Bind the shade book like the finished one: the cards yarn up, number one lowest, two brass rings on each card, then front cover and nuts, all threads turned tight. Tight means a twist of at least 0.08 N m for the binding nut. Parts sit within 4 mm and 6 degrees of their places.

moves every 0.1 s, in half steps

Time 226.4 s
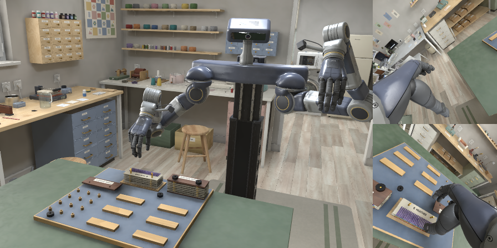C517 R459617558500600500463500407066t515506624i524587625m506587625r490540566l478539560e462618641 L608547493500600500536500593096t515512623i521394624m504394625r487393622l472396602e663559531

R501464502e499458498 L499464503e499458498
R501460502e496456498 L501460502e499454498
R501462502e496456498 L502462503e499456498
R501462502e496456498 L502462503e497456499
R499460503e496456498 L501460502e497454499
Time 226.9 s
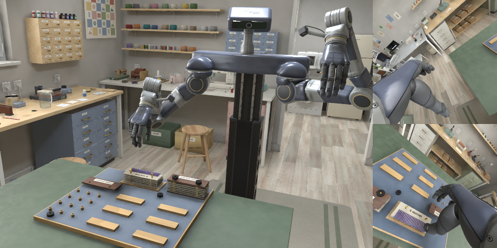C517 R459606557500600500463500407066t515506624i524587625m506587625r490540566l478539560e462607641 L608536493500600500536500593096t515512623i521394624m504394625r487393622l472396602e663548531

R499460503e496454498 L501458502e497452499
R501460502e496454498 L499460503e497454499
R501462502e497454499 L500462504e499454498
R501460502e496454498 L502460503e499454498
R499460503e496454498 L501458502e497452499
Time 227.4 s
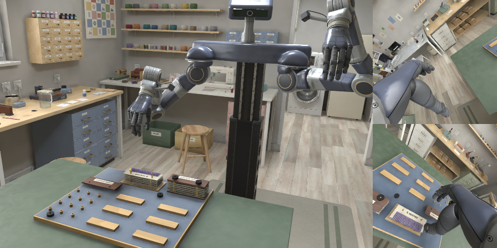C517 R459594557500600500463500407066t515506624i524587625m506587625r490540566l478539560e462595641 L608524493500600500536500593096t515512623i521394624m504394625r487393622l472396602e663536531

R499458503e496454498 L501458502e497452499
R501458502e496454498 L499460503e497452499
R502462503e497454499 L500460504e499454498
R502468503e501460502 L502466503e500460500
R501476502e503468501 L502476503e500468500
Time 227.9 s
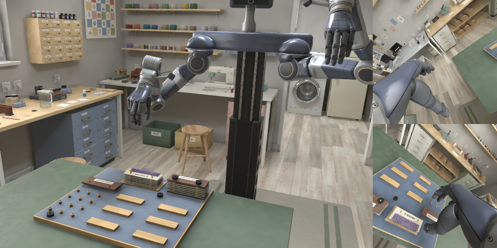C517 R459583558500600500463500407066t515506624i524587625m506587625r490540566l478539560e463584641 L608514493500600500536500593096t515512623i521394624m504394625r487393622l472396602e663525531

R501488502e500480500 L501488502e500480500
hold
hold
hold
hold
hold
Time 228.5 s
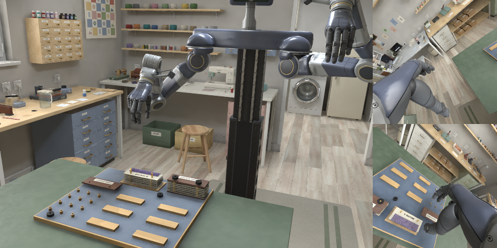C517 R459582557500600500463500407066t515506624i524587625m506587625r490540566l478539560e464582641 L608513493500600500536500593096t515512623i521394624m504394625r487393622l472396602e664523531

B496500500
B484500500
B469500499
B458500499
B455500499
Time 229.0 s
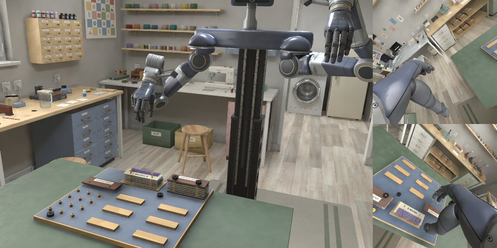C517 R463583568500600500463501407066t515506624i524587625m506587625r490540566l478539560e468582653 L611513502500600501536499593096t515512623i521394624m504394625r487393622l472396602e668523542

B462500500
B478500500
hold
hold
hold
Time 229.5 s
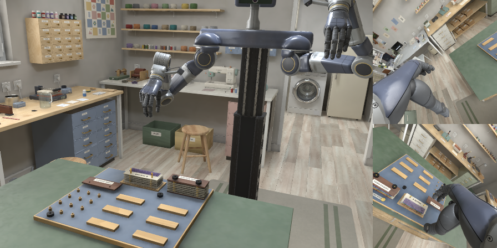C517 R467582579500600500463500407066t515506624i524587625m506587625r490540566l478539560e472582662 L616513514500600500536500593096t515512623i521394624m504394625r487393622l472396602e671523552

hold
hold
hold
hold
hold
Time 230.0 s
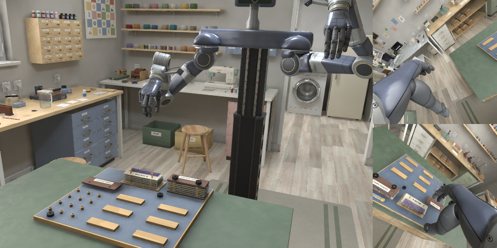C517 R468582580500600499463499407066t515506624i524587625m506587625r490540566l478539560e472582663 L616512515500600500536500593096t515512623i521394624m504394625r487393622l472396602e672523552

hold
hold
Rt500499500i499502500
Rt500495501i498506501m499488496
Rt500489500i495512500m499466480
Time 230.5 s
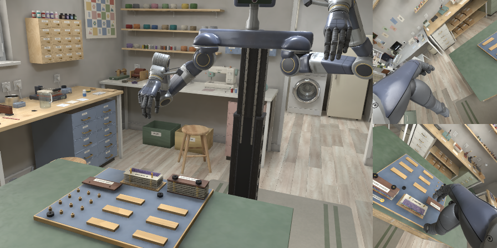C517 R467582578500600500463500407068t515505625i523590625m506585625r490540566l478539560e472582662 L616513513500600500536500593096t515512623i521394624m504394625r487393622l472396602e671523552

Rt500485499i494515499m500460462
Rt501487498i494511498m501471459
Ri496506498 L500502500
Rt500497499
Rm500499494
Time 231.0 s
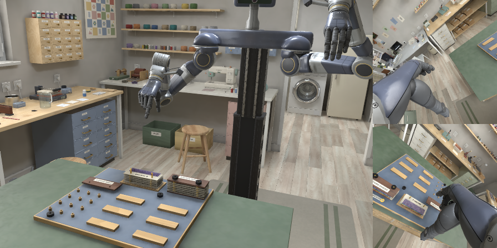C517 R467582578500600500463500407070t515488623i515603625m506544579r490540566l478539560e472582662 L616513513500600500536500593096t515512623i521394624m504394625r487393622l472396602e671523552

Ri500503499m500500495
hold
hold
hold
hold
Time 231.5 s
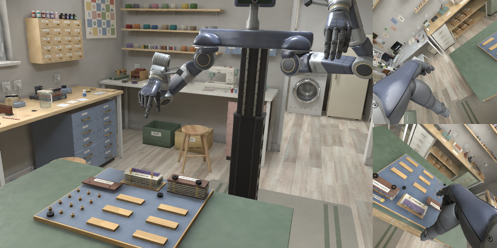C517 R467582578500600500463500407071t515488623i515604624m506544574r490540566l478539560e472582662 L616513513500600500536500593096t515512623i521394624m504394625r487393622l472396602e672523552

hold
hold
hold
R509516499500510500500t500513501i500492501
R516534492500520500500t500516500i500488501
R525546487500528500500t500515497i500488500
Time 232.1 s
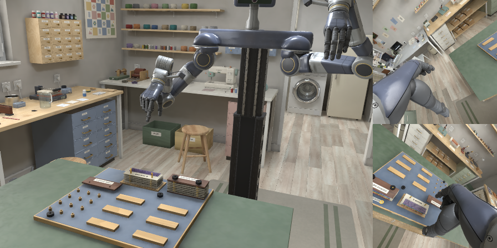C517 R469587577500600500454500411053t515501624i515594627m506544574r490540566l478539560e474584661 L616513513500600500536500593096t515512623i521394624m504394625r487393622l472396602e672523552

R528552485500532500500t500512491
R530554484498534501500t501512484i500492489
R530556484498536501500t501510486i501488482
R528556485500536500500t501511491i501489484e524522474
R528556485500534500500t501511497i501491492
